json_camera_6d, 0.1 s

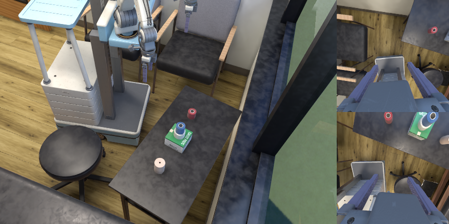R -106 -195 1435, -7 61 79, -26 75 -61, 80. L 104 -487 1580, -7 61 79, -14 78 -62, 80. Camera 2077, 7 -61 -79
{"right": {"position": [-0.106, -0.195, 1.435], "rotation": [0.964, 0.247, -0.103, -0.257, 0.753, -0.605], "gripper": 0.080}, "left": {"position": [0.104, -0.487, 1.580], "rotation": [0.988, 0.153, -0.037, -0.143, 0.775, -0.615], "gripper": 0.080}}

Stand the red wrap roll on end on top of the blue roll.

{"right": {"position": [-0.051, -0.166, 1.467], "rotation": [0.935, 0.312, -0.167, -0.349, 0.728, -0.590], "gripper": 0.080}, "left": {"position": [0.104, -0.488, 1.580], "rotation": [0.987, 0.154, -0.036, -0.143, 0.775, -0.615], "gripper": 0.080}}
